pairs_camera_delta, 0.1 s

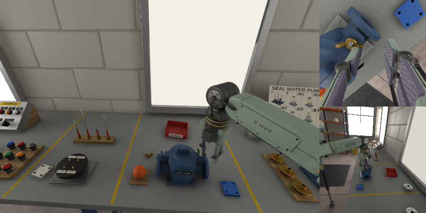R 180 182 539, 0 87 49, 66 37 -65, 37. Base. Camera 1368, 0 -88 -48

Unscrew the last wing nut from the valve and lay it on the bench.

position x=+3 y=-8 z=+3 rotation rx=-0.6 ry=-0.1 rz=+0.1 grip=-1 | base forward=+0 left=+0 turn_left=+0.0
